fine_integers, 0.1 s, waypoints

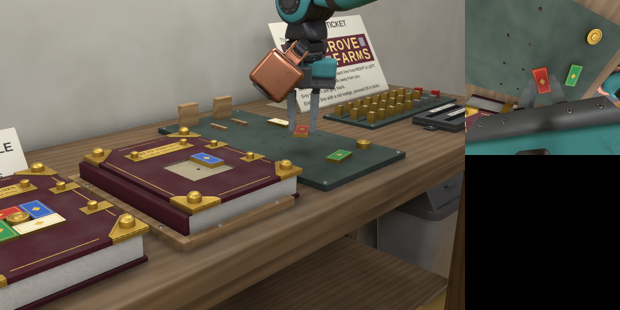R 659 -30 53, 0 -1 -100, -84 -54 0, 27. Base. Camera 78 704 315, 68 -65 -32, -69 -72 -1
65857,-3044,5321,27500,-15087,24,2660,0,0,0

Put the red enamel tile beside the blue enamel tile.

67191,7485,6456,25711,-18079,21,2260,-21,-1,0
